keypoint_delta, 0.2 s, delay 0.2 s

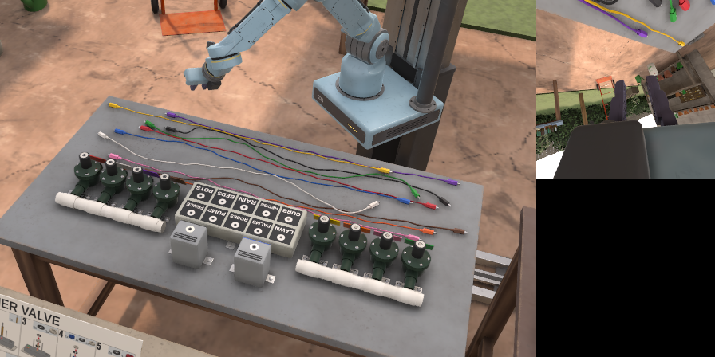R -160 1102 1540, -38 84 40, -88 -19 -43, 27. Base. Camera 1268, 2 69 72, 100 -3 0

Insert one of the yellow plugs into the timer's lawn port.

R424536537459480509473482488
